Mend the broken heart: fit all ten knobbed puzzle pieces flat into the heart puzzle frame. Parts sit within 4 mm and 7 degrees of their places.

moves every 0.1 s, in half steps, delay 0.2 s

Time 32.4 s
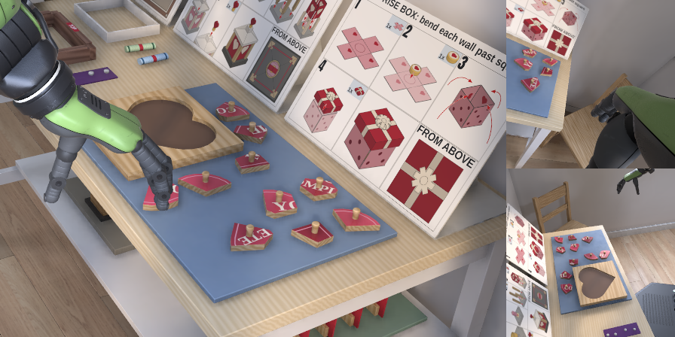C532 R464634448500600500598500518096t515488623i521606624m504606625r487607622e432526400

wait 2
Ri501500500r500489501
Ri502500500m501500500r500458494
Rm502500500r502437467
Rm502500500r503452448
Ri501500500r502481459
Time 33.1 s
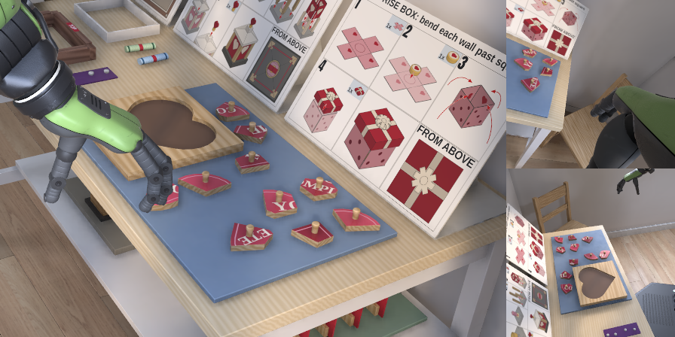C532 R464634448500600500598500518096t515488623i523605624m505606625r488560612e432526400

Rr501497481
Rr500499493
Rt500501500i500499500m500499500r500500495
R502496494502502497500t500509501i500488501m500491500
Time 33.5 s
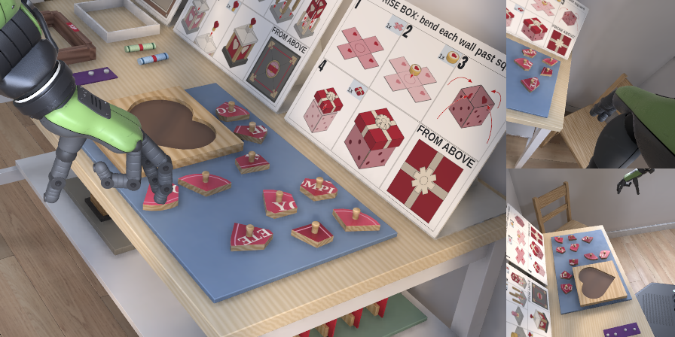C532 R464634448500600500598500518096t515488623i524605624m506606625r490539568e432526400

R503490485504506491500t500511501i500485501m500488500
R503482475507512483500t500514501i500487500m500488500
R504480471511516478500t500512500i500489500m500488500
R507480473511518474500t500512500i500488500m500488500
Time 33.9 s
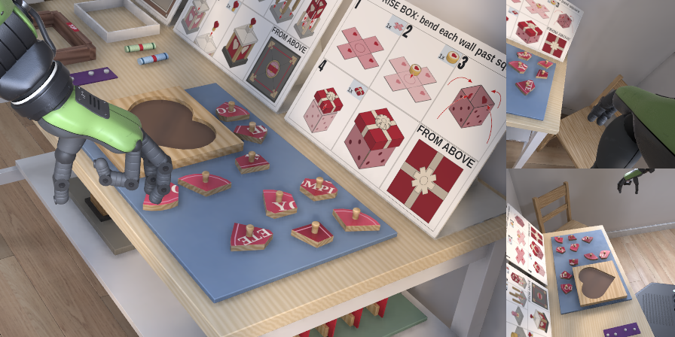C532 R465632445506600502599493514077t515500624i524590625m506594625r490540566e422531392

R508484481511520474500t500513500i500488500m500488500
R513490489510522475500t500512500i500488500m500488500
R516496499509522477500t500510500i500488500m500488500
R519500508509522480500t500509500i500489500m500488500
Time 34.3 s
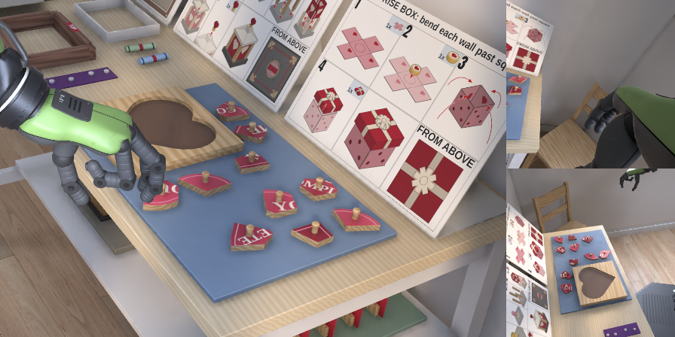C532 R468628441527596508596473496042t515517624i524573625m506577625r490540566e394558380

R523504516509522484500t500509500i500495500m500490500
R526508528508522489500t500505500i500497500m500495500
R532512542508520496500t500504500m500497500
R537512551510516500500t500501500i500498500
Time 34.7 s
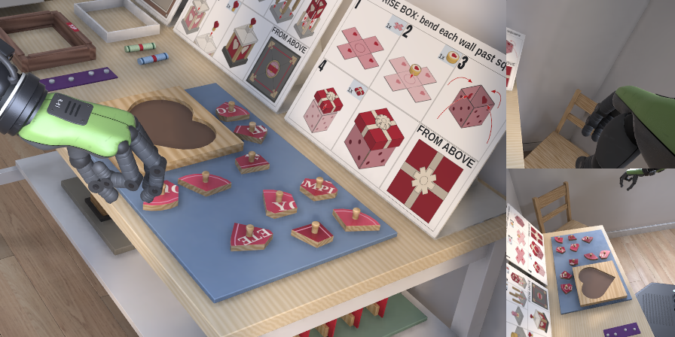C532 R472629443537592509592465481025t515526625i524565626m506566625r490540566e377596392

R541512563510512507500i500499500
R543512577510508514500t500502500
R544512587511502520500
R545510606510494527500
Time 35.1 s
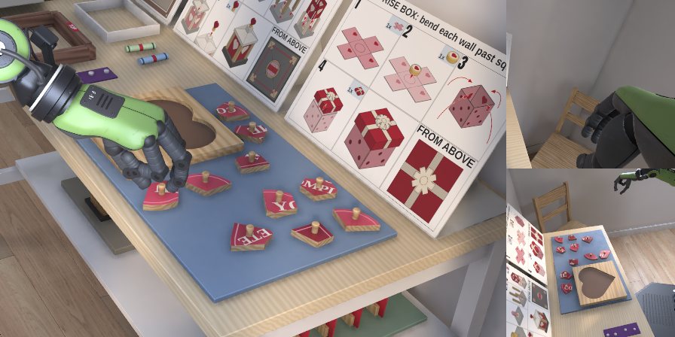C532 R480631456534593512591471471022t515527625i524564626m506565626r490540566e382624425

R546506618510486534500
R539498621507478542500
R530494607502474546500
R519490580499474543500
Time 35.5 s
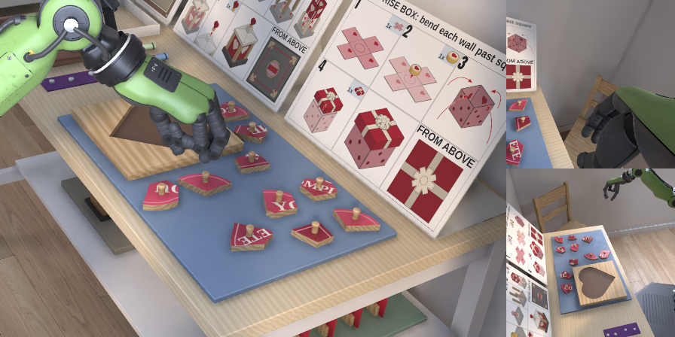C532 R488633480509597521597496478020t515529625i524564626m506564625r490540566e402629458

R510490551495480538500
R503490527495486531500
R499492512495492521500
R499496504497496510500
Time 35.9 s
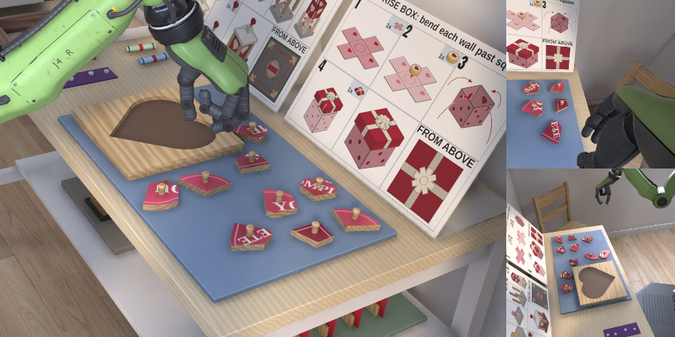C532 R490631492477596517597525493020t515529625i524564626m506564625r490540566e419622472

hold
hold
R501500498500500500500
hold
R500500500
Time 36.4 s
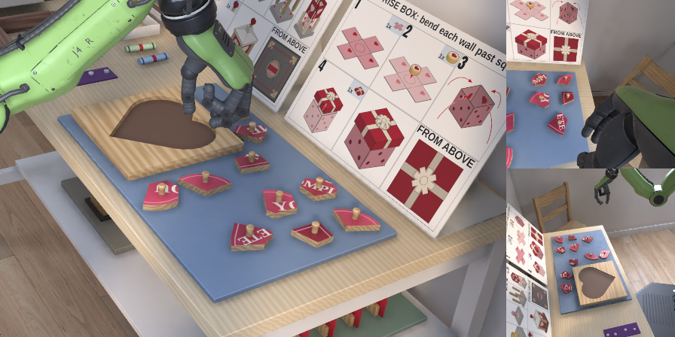C532 R490630492474595516596527494020t515529625i524564626m506564625r490540566e421620472

B501500506
B502500517
B504500530
B505500542
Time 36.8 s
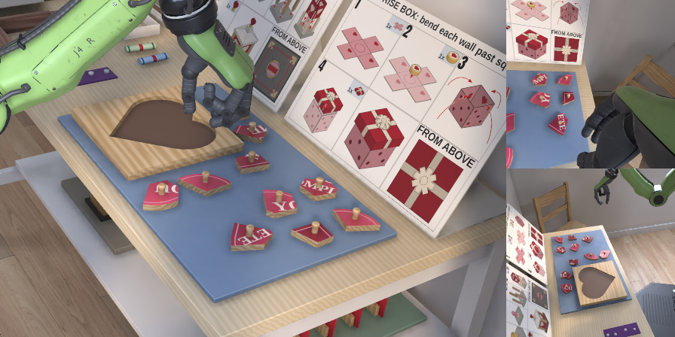C532 R490630495474595515596527496020t515529625i524564626m506564625r490540566e422620474

B507500552
R500500503 B508500562
B509501569
B509501575
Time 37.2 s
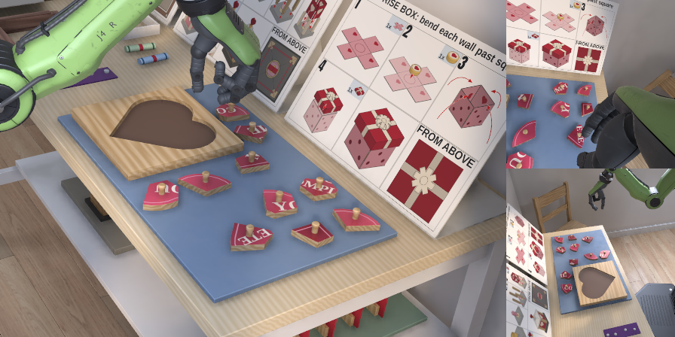C532 R492630515472595511596527510020t515529625i524564626m506564625r490540566e428620485

B510501578
B510501581
B510501581
B510501579
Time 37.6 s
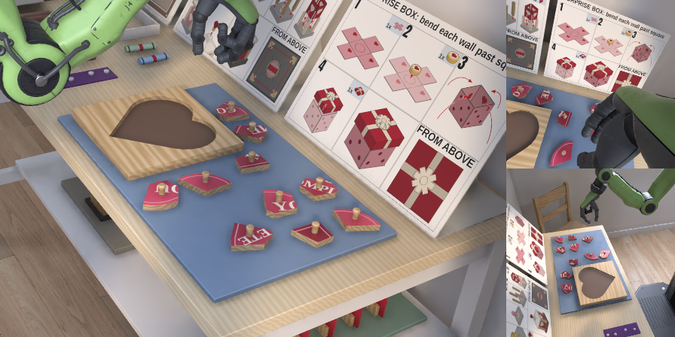C532 R489631547470595505591528531020t515529625i524564626m506564625r490540566e433620503

R499498502 B510501575
B509501568
B508501560
R498500499 B506501551
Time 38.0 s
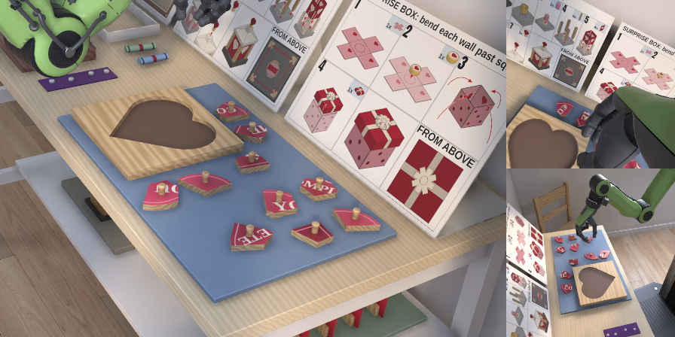C532 R480630578469595498582528550020t515529625i524564626m506564625r490540566e435620522

R500500497 B505500541
B504500530
B502500518
hold
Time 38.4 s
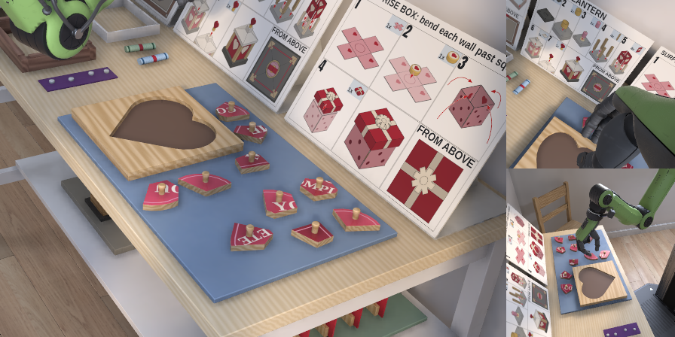C532 R472630593470595494575527560020t515529625i524564626m506564625r490540566e434620533

R500500497
R500498497
hold
hold
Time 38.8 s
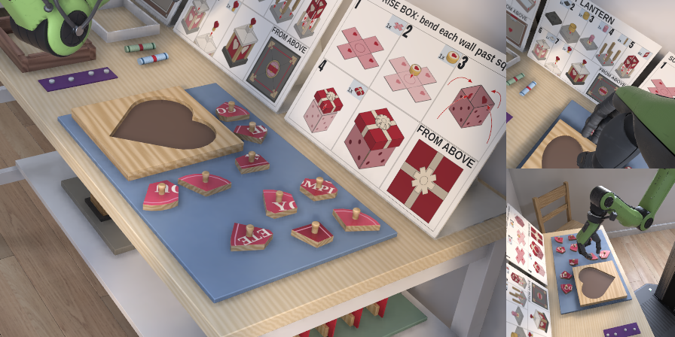C532 R471630594470595494574527561020t515529625i524564626m506564625r490540566e434620533

hold
hold
R511512488503494490500
R524528473505488479500
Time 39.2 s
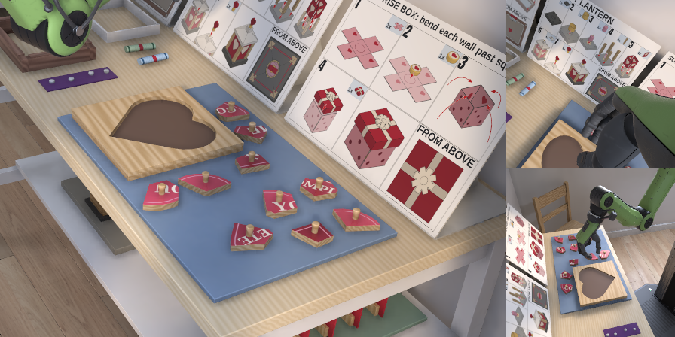C532 R471630594470595494575527561020t515529625i524564626m506564625r490540566e434620533

R539548452505484469500
R551562435505484462500
R557576423502494462500
R561584418502506472500
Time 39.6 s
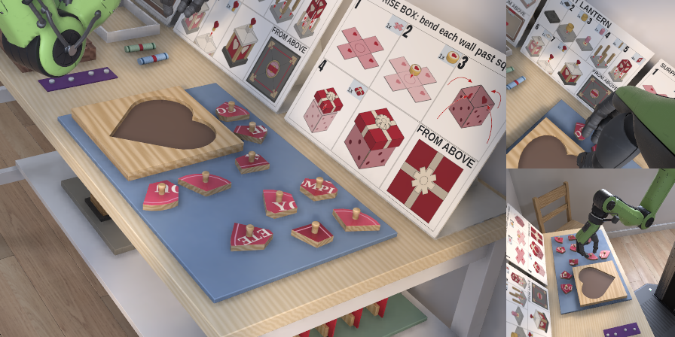C532 R481642584494600495572508569020t515529625i524564626m506564625r490540566e432627519

R557584423503518482500
R551582428505526493500
R543570440506530502500
R536558449507530505500
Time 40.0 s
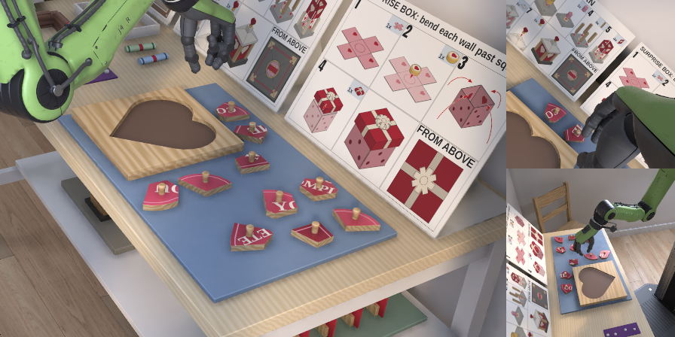C532 R491657570504600497579499561020t515529625i524564626m506564625r490540566e433629496

R528542461504524505500
R521530471502518504500
R513514485502510501500
hold
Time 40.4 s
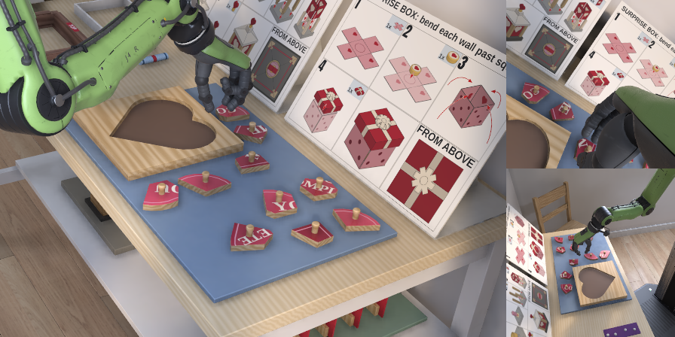C532 R497667562500600500589500546020t515529625i524564626m506564625r490540566e435628488

hold
hold
hold
R516500487500510500500
R535502471500518500500
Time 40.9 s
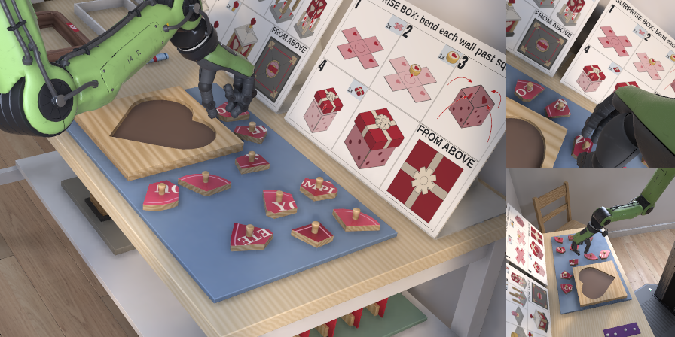C532 R498667561500600500590500544020t515529625i524564626m506564625r490540566e436628488

R559502451500530500500
R578504438500540500500
R592504428500548500500
R600504421500554500500
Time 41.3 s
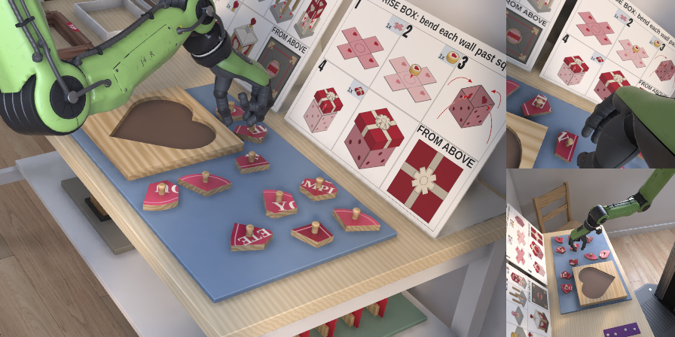C532 R509668552500600500597500526020t515529625i524564626m506564625r490540566e443625484

R602502418500556500500
R599502418498556499500
R594500422498550499500
R587500429498544499500
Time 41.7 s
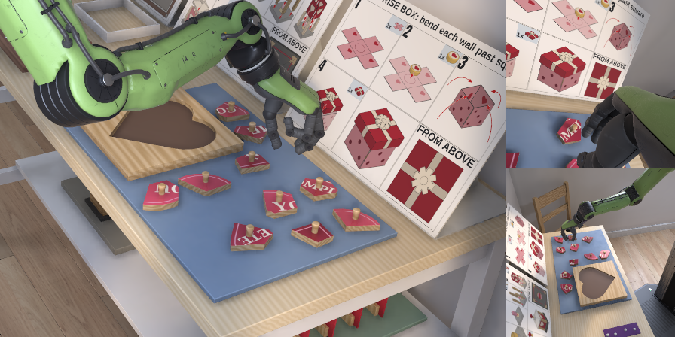C532 R532669534500600500598501482020t515529625i524564626m506564625r490540566e455618483

R573500439498536499500
R557498450500528500500
R541498463498518499500
R528498474500512500500
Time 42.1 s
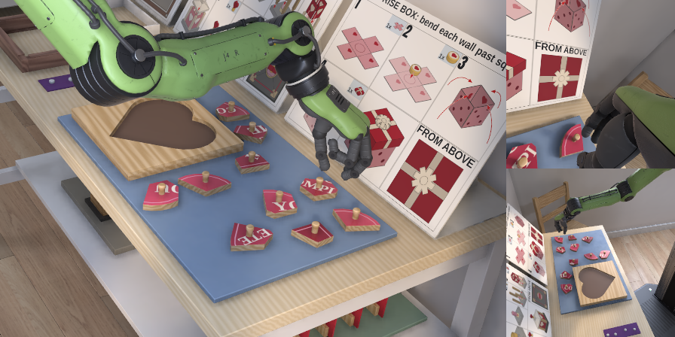C532 R545670524500600500592501460020t515529625i524564626m506564625r490540566e464612487

R513498485
R505498493
hold
hold
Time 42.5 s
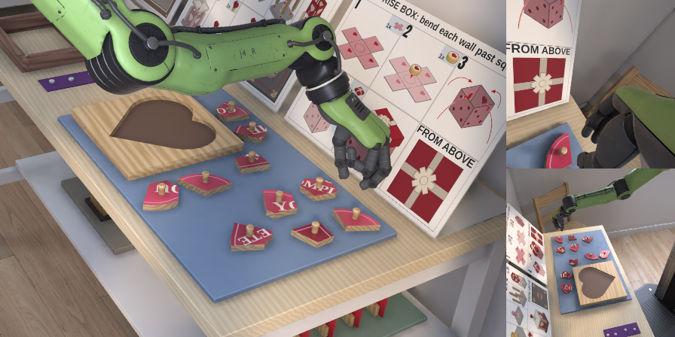C532 R549670520500600500589500455020t515529625i524564626m506564625r490540566e466610489

R500498500
R500498500500500500500
R502508501500496500500t500499500i500502500m500501500
R505524506500486500500
R507542510500478500500i500501500
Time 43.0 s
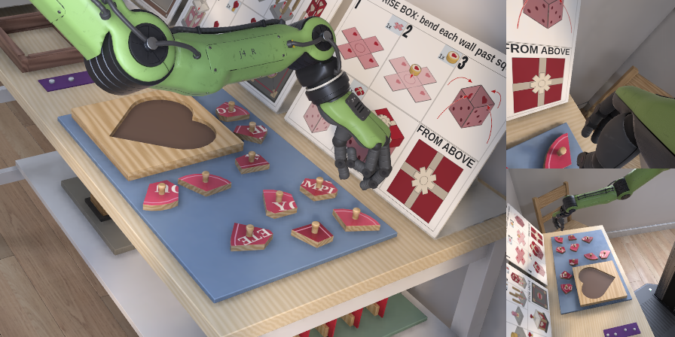C532 R549670520500600500590500456020t515529625i524564626m506565626r490540566e466610489

R511556513500472500500
R509562511500474500500
R504554508501478498500
R500542503501484498500
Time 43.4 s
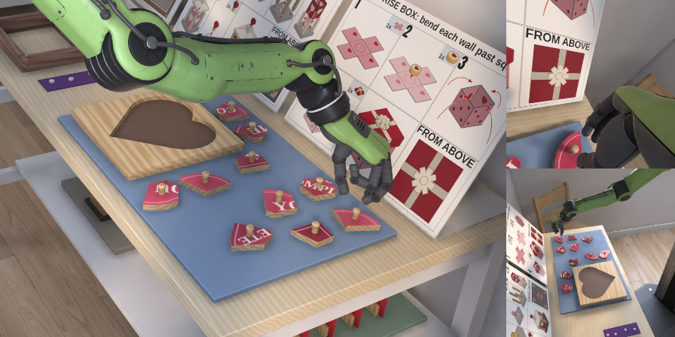C532 R551681522499600500596501472022t515528625i524565626m506565626r490540566e466611493

R500530500501488498500
R500518500
R500508500500498500500
hold
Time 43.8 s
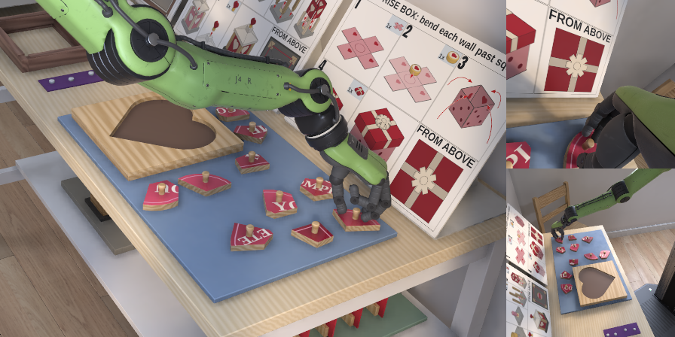C532 R551688523500600500598500481022t515528625i524565625m506565626r490540566e466611496

hold
R498502499492484497500
R497500498486466492500
R497498498479452488500
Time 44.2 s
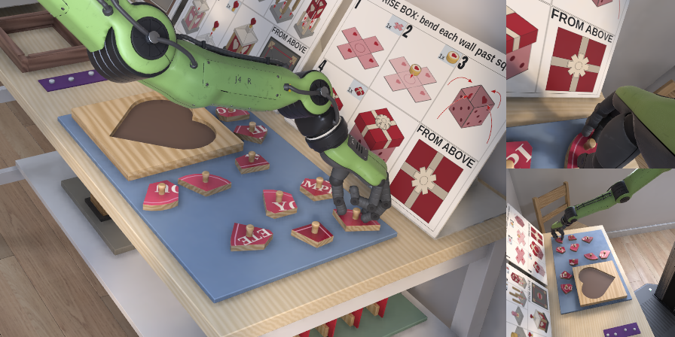C532 R551688523501600499599499486022t514528624i524565625m506565625r490540566e466611496

R495498497476446485500
R494498498477446484500t499500500
R496498499479452485500
R497498500482460487500
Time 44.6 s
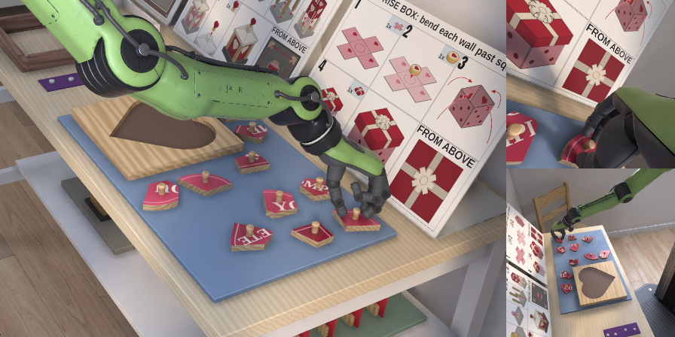C532 R551687523513598486597490523022t516529624i524565625m506565625r490540566e462614489

R497498500486470488500t500504500i500495500m500495500
R498498503493482493500t500505500
Rt500505500i500494500m500494500
R499500502t500505500i500494500m500494500
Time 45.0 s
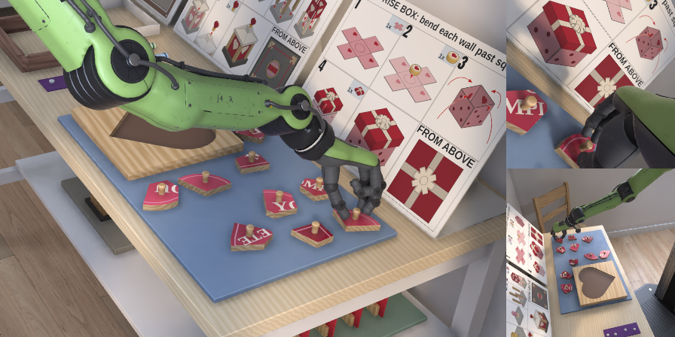C532 R551686523525595480588486545013t515532624i524561626m506561626r490540566e460615486

Rt500504500i500494500m500494500
Rt500505500i500494500m500494500
Rt500501499i500495499m500498499
Rt500505498i499498499m500497498r500500499
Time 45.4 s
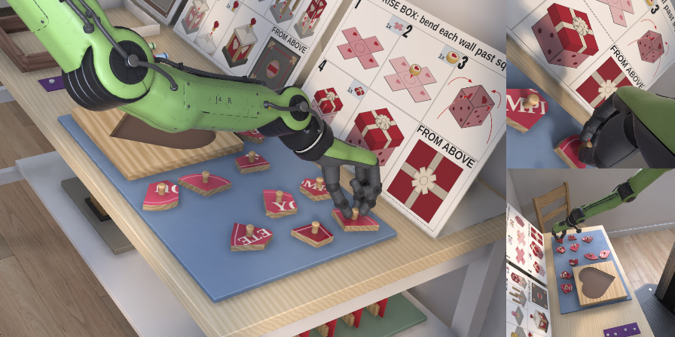C532 R551686523525595480588486545005t515535625i524555626m506556627r490540566e460615486

R500500500502504501500r500500497
R501498498508518506500
R503496500515536513500m500498499r500500497
R504496498524556517500
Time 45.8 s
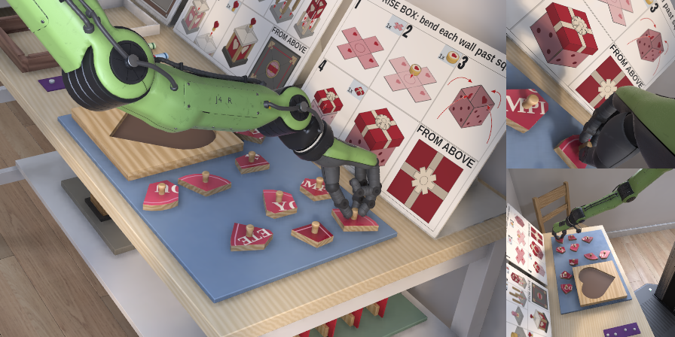C532 R551686523522596481591487540005t515535624i524555626m506556626r490540564e460615486

R504498498531570519500
R505498496531576519500r500501498
R505498496529578518500
R503498495525572513500
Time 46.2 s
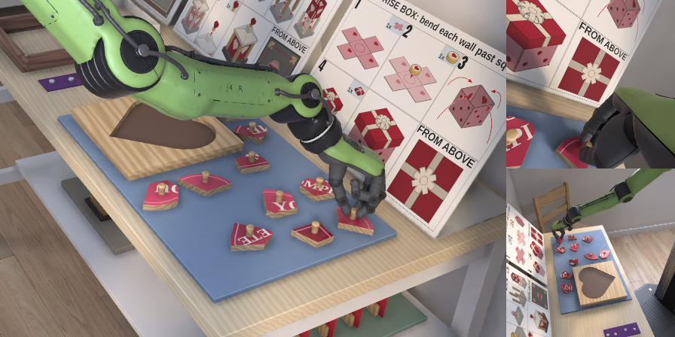C532 R551686523503600495600496493005t515536624i523555626m506556626r490541561e464612493

R502500497520562509500
R502500497514548508500
R500498497511536505500t501503499m500498499
Rt500501500i500499500m500499500
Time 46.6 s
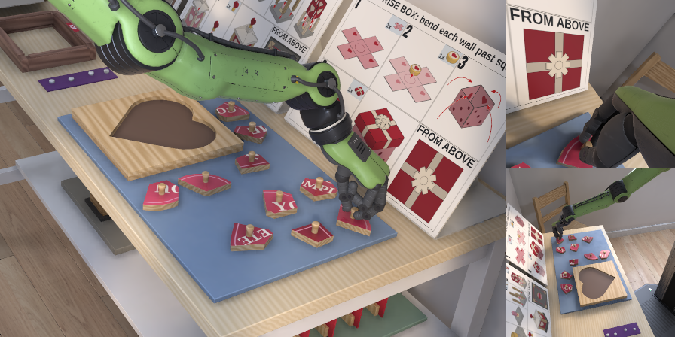C532 R552686523496599513585510448005t515536624i523555626m506556626r490541560e469608501

R498500499t500499500i500501500m500501500
R500500500498494499500t500498500i500502500m500503500
R500500500496490499500t500497500i500504500m500504500
R500500500492474497500t500496500i500504500m500504500
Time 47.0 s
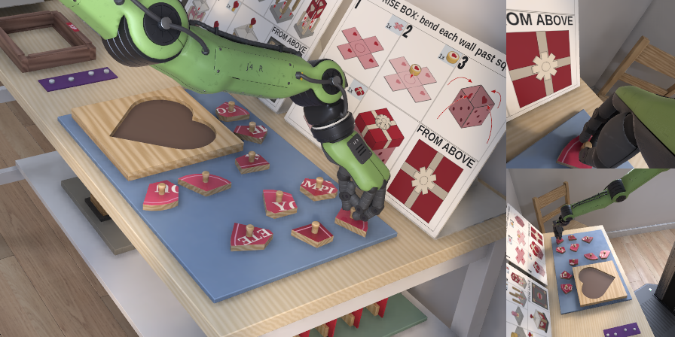C532 R551686523497599514583510445008t515534624i524556626m506557626r490541560e469608501

R499500502487458494500t500498500i500505500m500504500r500500502
R498500503484450491500t501500500m500502500r500499504
R498500503484454491500t500501500r500499504
R499500502489470495500r500499503
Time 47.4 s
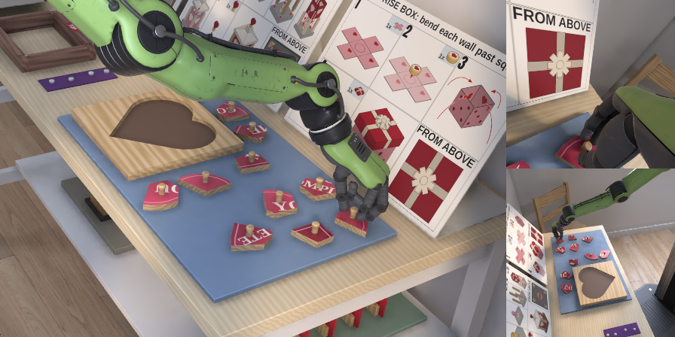C532 R551686523498600505594503467015t515531624i524561626m506562626r490541562e467610497

Rr500500502
hold
hold
R498500503497490498500
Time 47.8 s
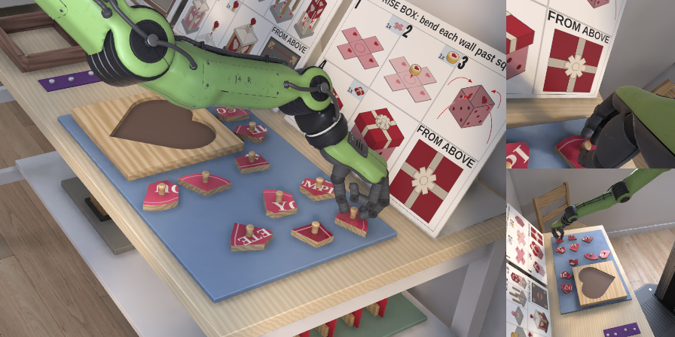C532 R551686523500600500598500480015t515532624i524562626m506562626r490540566e465611495

R495500504493478495500
R493500503492474494500
R493500503492478494500
R496500502494486498500
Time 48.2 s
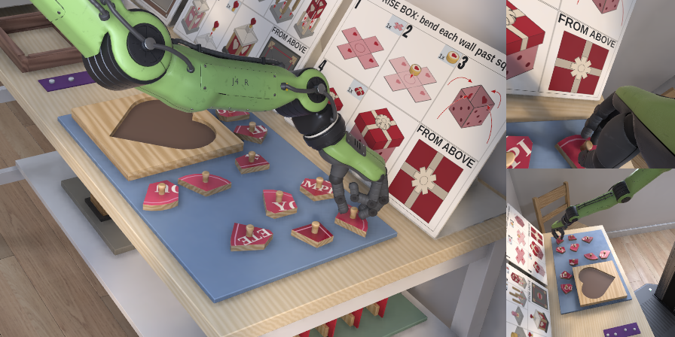C532 R551686523503600496600497492015t515532624i524562626m506562626r490540566e464612493

hold
hold
Rt500504500i500495500m500495500
Rt500505500i500494500m500494500
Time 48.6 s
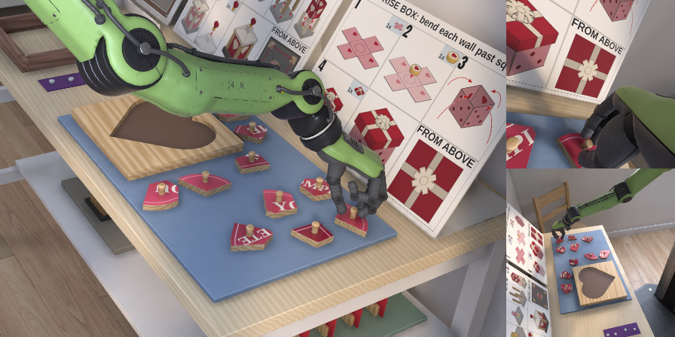C532 R550686523504600493600495498015t515532624i524562626m506562626r490540566e463613492

Rt500505500i500494500m500494500
Rt500505500i500493500m500494500
Rt500502499i500498499m500498499
R500500500t501505498i499498498m500498498r500500498
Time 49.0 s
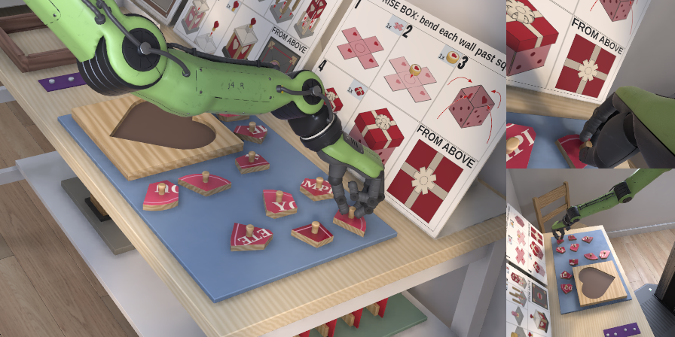C532 R550686523504600494600495498005t515536625i524555627m506556627r490540566e463613492

R500500500500502500500r500500497
R500500500506512502500r500500497
R500498500509522504500r500501497
R501500498508524506500
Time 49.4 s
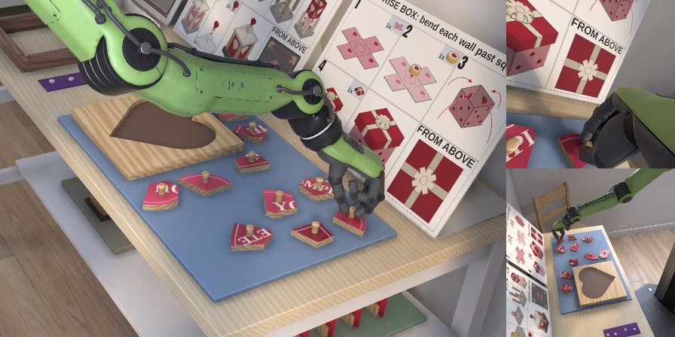C532 R550686523504600495600496495005t515536624i524556625m506556625r490540563e463613492

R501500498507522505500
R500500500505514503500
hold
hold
